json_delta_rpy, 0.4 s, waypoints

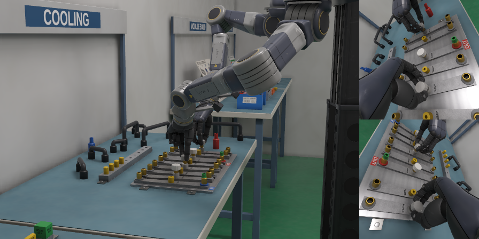R 365 -129 57, 0 0 -100, 56 83 1, 18, tips 15 30 124, 24 63 125, 6 64 125, -10 42 56, -22 41 51. L 419 95 58, 0 1 -100, -14 99 1, 18, tips 16 -30 124, 24 -63 125, 6 -64 124, -10 -41 57, -22 -42 51. Base. Camera 379 1584 440, 4 -98 -18, -100 -4 0

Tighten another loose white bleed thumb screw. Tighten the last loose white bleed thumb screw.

{"right": {"position": {"x": 2.6, "y": 1.0, "z": -0.5}, "rotation": {"roll": 0.1, "pitch": 0.2, "yaw": -43.0}, "grip": 0.04, "thumb": {"thumb_x": 3.1, "thumb_y": 24.0, "thumb_z": -8.7}, "index": {"index_x": -1.8, "index_y": -11.2, "index_z": -3.6}, "middle": {"middle_x": -0.2, "middle_y": -11.0, "middle_z": -4.5}, "ring": {"ring_x": -0.5, "ring_y": 0.4, "ring_z": -0.5}, "little": {"little_x": 0.3, "little_y": 0.0, "little_z": -0.1}}, "left": {"position": {"x": -0.1, "y": -1.0, "z": 0.5}, "rotation": {"roll": -0.6, "pitch": 0.2, "yaw": -43.4}, "grip": 0.04, "thumb": {"thumb_x": 0.7, "thumb_y": -24.2, "thumb_z": -9.1}, "index": {"index_x": -1.7, "index_y": 11.4, "index_z": -3.9}, "middle": {"middle_x": 0.2, "middle_y": 10.7, "middle_z": -4.0}, "ring": {"ring_x": 0.1, "ring_y": -1.8, "ring_z": -0.9}, "little": {"little_x": 0.5, "little_y": 0.4, "little_z": 0.1}}, "base": {"forward": 0.2, "left": 0.0, "turn_left": 0.0}}
